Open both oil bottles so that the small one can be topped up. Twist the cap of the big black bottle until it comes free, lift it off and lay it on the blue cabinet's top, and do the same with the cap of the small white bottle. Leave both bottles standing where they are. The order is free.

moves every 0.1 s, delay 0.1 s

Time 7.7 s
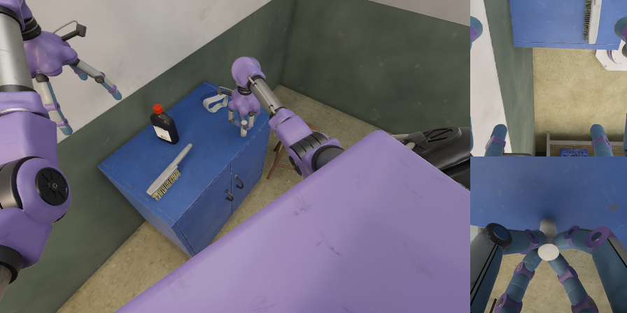C555 R507690426499600501583500556019t500481677i518505677m493519677r480496678 L387610374500600500598500517196t500610679i610500679m500390679r390500679

R502514495499449499500
R502514495499450500500
R502514496499451499500
R502514496499451499500
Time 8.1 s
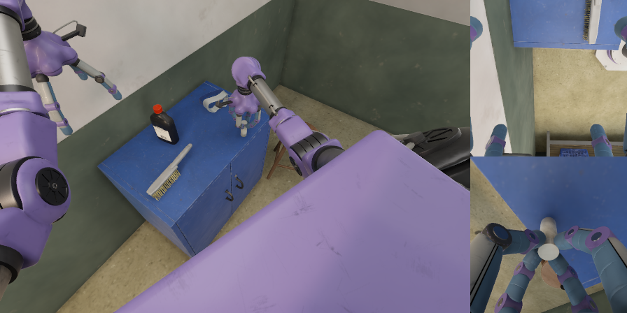C555 R507690426500600501533499595019t500481677i518505677m493520677r480496678 L387610374500600500598500517196t500610679i610500679m500390679r390500679

R502514496499451499500
R502514496498451500500
R502514496498451500500
R502514496499451500500
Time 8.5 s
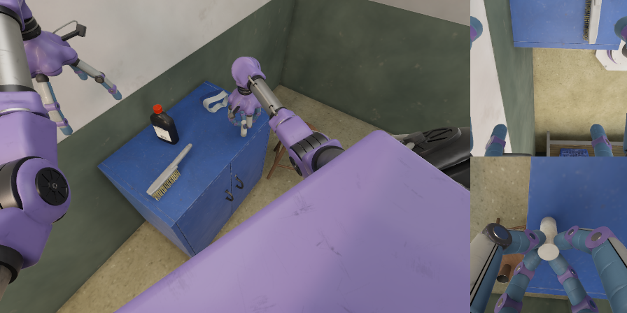C555 R507690426500600501463499593019t500481677i518505677m493520677r480496678 L387610374500600500598500517196t500610679i610500679m500390679r390500679

R502514496499451499500
R501514496499451499500
R501514496499451500500
R501514496498451500500
